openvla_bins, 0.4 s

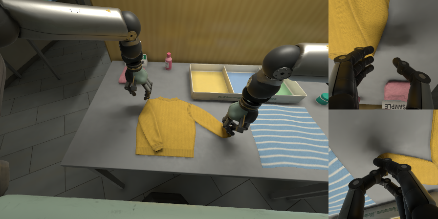R 274 76 565, 0 62 79, -92 -31 24, 0, tips 0 -2 141, 23 -10 141, 0 10 149, -23 -12 140. L -116 -76 658, 0 60 80, -100 -4 3, 40, tips 0 29 145, 23 -28 147, 0 -28 146, -23 -28 147. Base. Head 3 52. Camera 559, 0 -61 -79

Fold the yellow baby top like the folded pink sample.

116 125 120 128 115 111 0 128 128 128 128 128 128 128 128 128 128 128 128 128 128 128 128 128 128 81 128 128 128 128 128 128 128 128 128 128 128 128 128 128 128 128 128
